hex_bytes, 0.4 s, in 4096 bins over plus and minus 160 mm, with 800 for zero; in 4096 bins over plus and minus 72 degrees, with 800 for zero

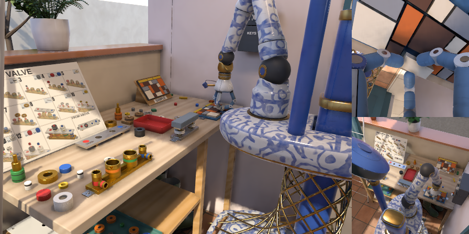R 237 380 1261, 0 100 0, 53 0 84, 23, tips 0 -19 132, 18 8 133, -18 8 133. Base. Camera 1193, 1 32 95, 100 -3 0

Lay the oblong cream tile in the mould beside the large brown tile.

8127EA8878008007E4F0E8008008008008008007F37FE80A800800800
